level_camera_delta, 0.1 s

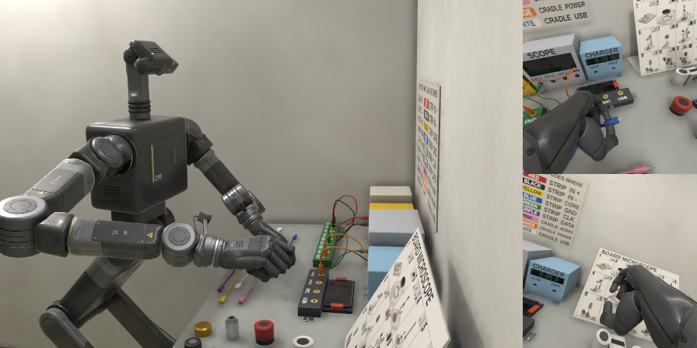R 26 403 910, 63 75 20, 77 -57 -28, 9, tips 18 30 106, 18 64 108, 7 44 74, -10 41 66, -21 39 60. L -2 511 1177, -9 87 -48, -99 -3 14, 0, tips 18 -36 105, 19 -57 107, 6 -45 62, -10 -43 56, -22 -42 51. Base. Camera 1339, -1 21 98, 100 5 0

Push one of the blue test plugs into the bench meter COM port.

R500501500500500500499t500500500i500500500m500500500r500500500l500500500 L528494540497481501499t502487493i503512492m500501501r500499500l501501500 B500500500
